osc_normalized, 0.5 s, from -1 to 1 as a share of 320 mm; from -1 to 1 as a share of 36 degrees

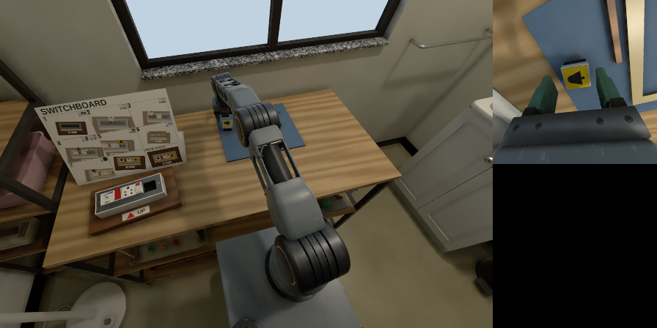R 709 53 72, 13 -3 -99, -21 -98 1, 61. Base. Camera 9 148 713, 55 -15 -82, -26 -97 0

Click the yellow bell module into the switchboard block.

[-0.003, -0.001, -0.070, 0.000, 0.000, 0.007, -0.29, 0.000, 0.000, 0.000]
